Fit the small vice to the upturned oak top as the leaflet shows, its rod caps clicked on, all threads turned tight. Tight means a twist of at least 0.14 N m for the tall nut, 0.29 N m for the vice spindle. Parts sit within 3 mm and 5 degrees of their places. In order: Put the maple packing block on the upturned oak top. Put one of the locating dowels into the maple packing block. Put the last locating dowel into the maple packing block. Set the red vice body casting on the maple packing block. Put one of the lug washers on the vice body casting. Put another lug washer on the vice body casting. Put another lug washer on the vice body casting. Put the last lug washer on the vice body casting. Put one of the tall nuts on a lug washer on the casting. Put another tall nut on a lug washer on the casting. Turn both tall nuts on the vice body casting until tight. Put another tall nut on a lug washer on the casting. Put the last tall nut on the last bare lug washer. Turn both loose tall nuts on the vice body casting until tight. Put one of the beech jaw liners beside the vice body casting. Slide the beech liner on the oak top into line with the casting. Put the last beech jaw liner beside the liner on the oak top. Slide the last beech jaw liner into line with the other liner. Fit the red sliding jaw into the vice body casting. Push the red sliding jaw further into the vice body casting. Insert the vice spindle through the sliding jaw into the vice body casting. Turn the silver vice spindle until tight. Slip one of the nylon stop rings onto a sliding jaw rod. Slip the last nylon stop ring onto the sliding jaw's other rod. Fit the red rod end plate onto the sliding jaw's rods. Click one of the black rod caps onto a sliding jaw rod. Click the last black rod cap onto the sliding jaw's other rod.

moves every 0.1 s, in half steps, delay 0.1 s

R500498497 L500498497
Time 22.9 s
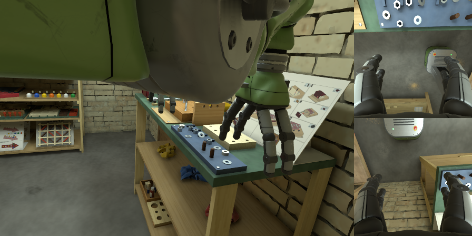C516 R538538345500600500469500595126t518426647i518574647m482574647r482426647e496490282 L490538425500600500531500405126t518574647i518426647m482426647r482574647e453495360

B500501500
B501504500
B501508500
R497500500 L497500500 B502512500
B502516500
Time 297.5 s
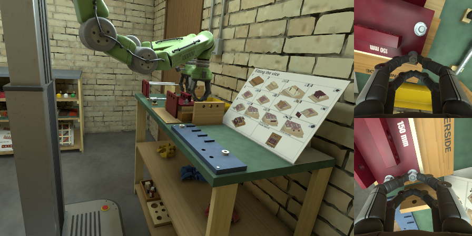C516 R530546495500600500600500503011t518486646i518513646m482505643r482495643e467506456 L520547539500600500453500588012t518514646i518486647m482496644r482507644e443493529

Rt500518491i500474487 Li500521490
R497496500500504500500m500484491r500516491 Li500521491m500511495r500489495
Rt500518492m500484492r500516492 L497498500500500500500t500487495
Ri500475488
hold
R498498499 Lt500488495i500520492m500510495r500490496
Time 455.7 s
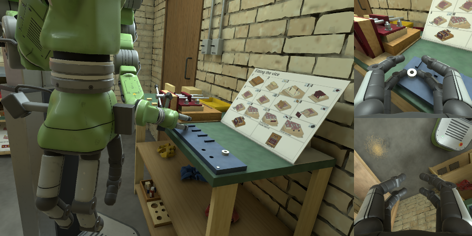C516 R475544306500600501507499600027t518478647i518522647m482522647r482478647e427499364 L511562455560531574577500437034t518525647i518475647m482480648r482515647e449510474

Lm500503499
Lm500502500
hold
hold
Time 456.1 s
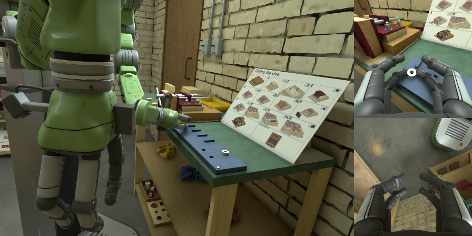C516 R475545306500600501507499600027t518478647i518522647m482522647r482478647e427499364 L511562455560531574577500437034t518525647i518475647m482480648r482515647e449510474

hold
hold
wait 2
L499484504497498498500m500501500
L501468508494496495500
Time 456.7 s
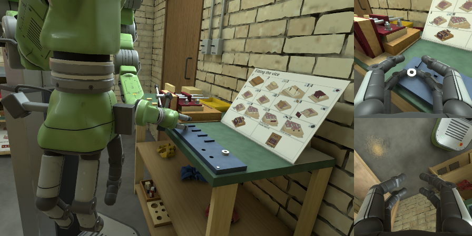C516 R475544306500600501507499600027t518478647i518522647m482522647r482478647e427499364 L511562454560531574577500437034t518525647i518475647m482480648r482515647e449510474

L505460516481492486500m500502500
L510462527467486478500m500503500
L515470536455478469500m500504500
L519480542449470465500
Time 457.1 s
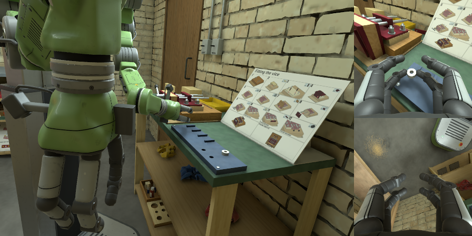C516 R475544306500600501507499600027t518478647i518522647m482522647r482478647e427499364 L513554458558537572581480445034t518525647i518475647m482480648r482514647e446506482

L521488543447466463500m499504500
L522492541447466463500
L522494541449462465500
L521494543449460465500
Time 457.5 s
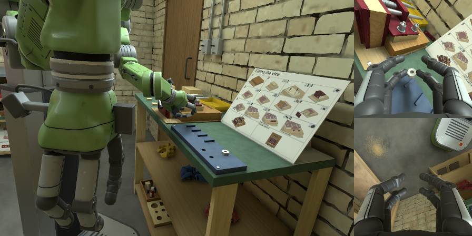C516 R475544306500600501507499600027t518478647i518522647m482522647r482478647e427499364 L518552467552551568580443481034t518525647i518475647m482481649r482515647e442504487

L520494540451458466500
L520496537451456469500
L522496534454452471500
L523496532456450472500
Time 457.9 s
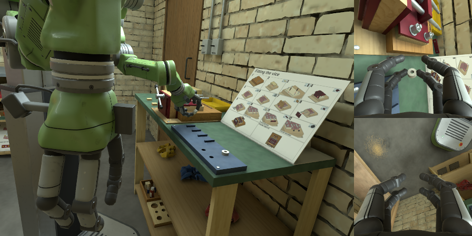C516 R475544307500600501507499600027t518478647i518522647m482522647r482478647e427499364 L522551474545562564566428523034t518525647i518475647m482481649r482515647e439504488

L525494531458448473500
L523494530460446477500
L524494525461442479500
L524494525462440481500
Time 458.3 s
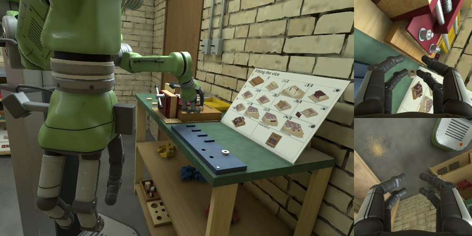C516 R475544306500600501507499600027t518478647i518522647m482522647r482478647e427499364 L527551481533576556530435570034t518525647i518475647m482481649r482515647e440503483

L522492524465438484500
L520490523468436486500
L499500502500500500500
hold
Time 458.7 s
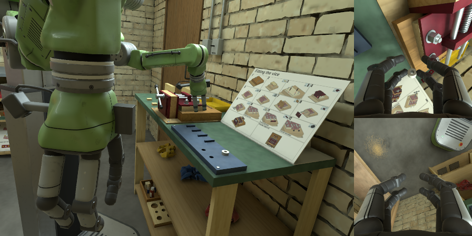C516 R475544307500600501507499600027t518478647i518522647m482522647r482478647e427499364 L531550485520585549492452587034t518525647i518475647m482481649r482515647e446502480

hold
hold
hold
hold
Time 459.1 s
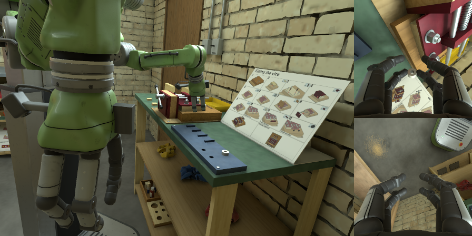C516 R475544307500600501507499600027t518478647i518522647m482522647r482478647e427499364 L530551484524583551503447585034t518525647i518475647m482481649r482515647e444503481

hold
Re500498500 Le500514500
hold
L508496503498496499500
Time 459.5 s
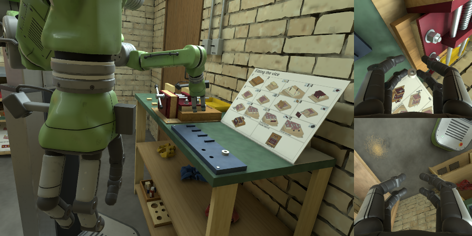C516 R476545307500600501507499600027t518478647i518522647m482522647r482478647e427498364 L530551484524583551503447585034t518525647i518475647m482481649r482515647e444504481

L527494508496490499500
L542494511488478496500
L544492518482458491500
L538490526477442488500
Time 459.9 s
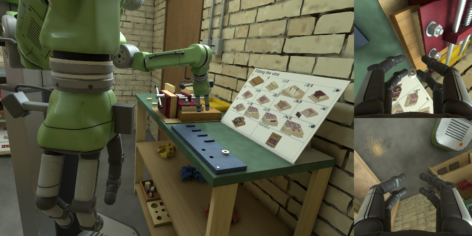C516 R475544306500600501507499600027t518478647i518522647m482522647r482478647e427498364 L536550485519585549492452587034t518525647i518475647m482481649r482515647e453503478

L527484530476434485500
L518480533478430483500
L511478536479428484500
L508482536481428486500
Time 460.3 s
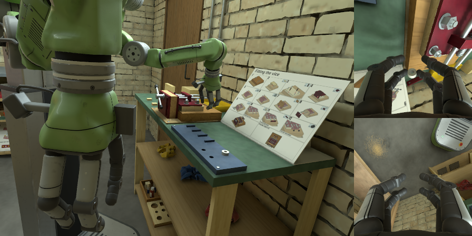C516 R476545307500600501507499600027t518478647i518522647m482522647r482478647e427498364 L542547490508591541451467581034t518525647i518475647m482481649r482515647e461500477

L505484536482428487500
L503484540485428486500
L502484544487426488500
L501486546491426488500
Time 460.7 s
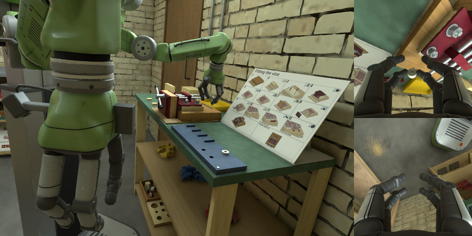C516 R476544307500600501507499600027t518478647i518522647m482522647r482478647e427498364 L543544499497596529410485542034t518525647i518475647m482481649r482515647e469493480

L500488547493426490500
L500490547493426490500
L505490546494426491500
L507494545495426494500
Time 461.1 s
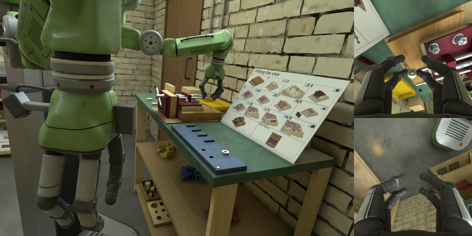C516 R475544307500600501507499600027t518478647i518522647m482522647r482478647e427498364 L543542507491597521400492496034t518525647i518475647m482481649r482515647e473489483

L508498546496424495500
L509500544498424496500
L512502544498424499500
L514502545500426500500
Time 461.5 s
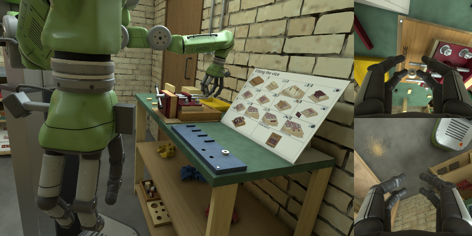C516 R476544307500600501507499600027t518478647i518522647m482522647r482478647e427498364 L545542516485598511417494444034t518525647i518475647m482481649r482515647e480483489

L515504544503426502500
L515504544504424505500
L514504545504424505500
L514506545505426506500
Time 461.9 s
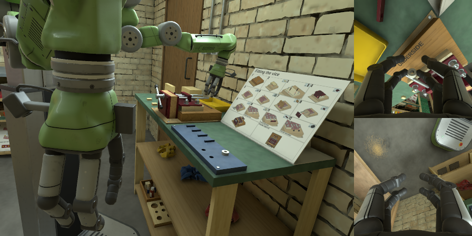C516 R476544307500600501507499600027t518478647i518522647m482522647r482478647e427498364 L549543526478598501466493406034t518525647i518475647m482481649r482515647e493476498

L512510544507428510500
L507512540507432510500
L501514533508442509500
L492516521507456508500
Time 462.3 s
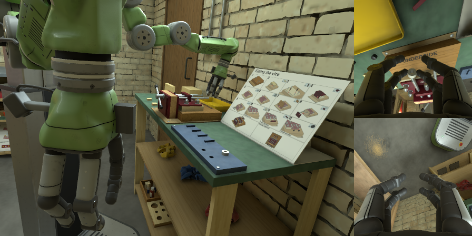C516 R476544307500600501507499600027t518478647i518522647m482522647r482478647e427498364 L552545534473596493512496401034t518525647i518475647m482481649r482515647e500476505

L482516507505474504500
L481512498502488501500
L488506496
hold
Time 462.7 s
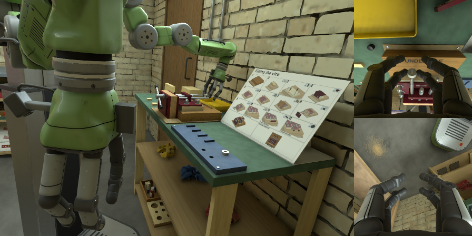C516 R476544307500600501507499600027t518478647i518522647m482522647r482478647e427498364 L549549537471595489535500406034t518525647i518475647m482481649r482515647e500477508

hold
hold
hold
L496498499
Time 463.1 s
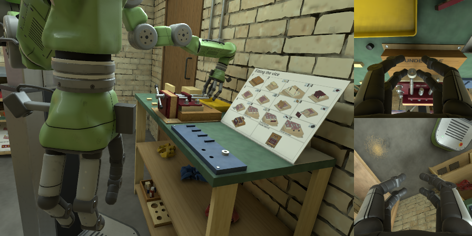C516 R476544307500600501507499600027t518478647i518522647m482522647r482478647e427498364 L549549537471595489534500406034t518525647i518475647m482481649r482515647e500477508

L494496498
hold
L497498498
hold
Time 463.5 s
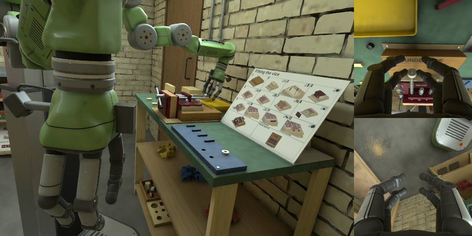C516 R476544307500600501507499600027t518478647i518522647m482522647r482478647e427498364 L549549537471595489534500406034t518525647i518475647m482481649r482515647e500477507

hold
L490496497e494506495
L484492495e486510492
Le489508494
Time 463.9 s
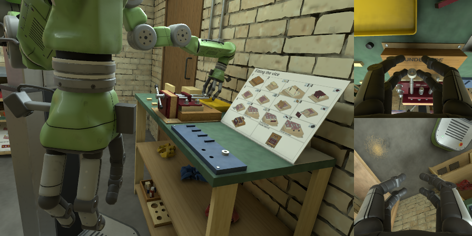C516 R476544307500600501507500600027t518478647i518522647m482522647r482478647e427498364 L548549536471595489534500406034t518525647i518475647m482481649r482515647e499478507

L494496498
hold
L498498499
hold
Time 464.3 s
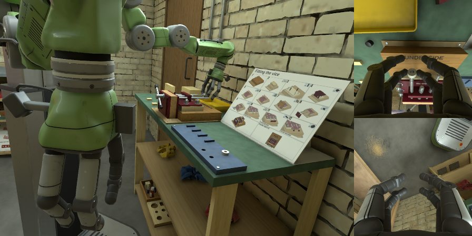C516 R475544307500600501507499600027t518478647i518522647m482522647r482478647e427498364 L547548536471595489534500406034t518525647i518475647m482481649r482515647e498479506

hold
hold
L496498499500502500500
Re501498498 L494498501e497510498
L491498498e494514495
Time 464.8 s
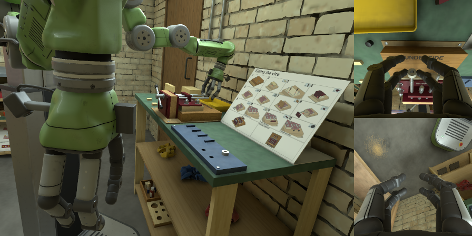C516 R476544307500600501507499600027t518478647i518522647m482522647r482478647e427498364 L547548536471595489534500406034t518525647i518475647m482481649r482515647e498479506

L486498495e488512493
L483498492e486510492
Re501498498 L482498494e486514492
L480498493e484512491
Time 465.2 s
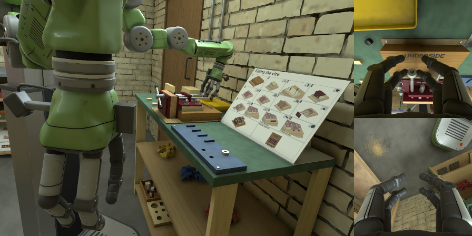C516 R476544307500600501507500600027t518478647i518522647m482522647r482478647e427498364 L544548535471595490533500406034t518525647i518475647m482481649r482515647e494482505

L476498492e480510490
L474498491e480508490
L476498492
L486498495
